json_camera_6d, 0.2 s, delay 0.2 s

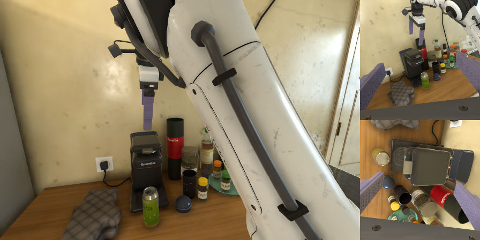R -113 -25 545, -15 79 59, -21 -61 76, 128. L -213 16 -61, 23 -13 97, 97 8 -22, 128. Camera 1428, 0 -97 -23
{"right": {"position": [-0.113, -0.025, 0.545], "rotation": [-0.966, 0.006, -0.259, -0.209, -0.609, 0.765], "gripper": 0.128}, "left": {"position": [-0.213, 0.016, -0.061], "rotation": [0.054, -0.988, -0.144, 0.973, 0.085, -0.215], "gripper": 0.128}}

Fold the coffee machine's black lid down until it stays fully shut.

{"done": true}
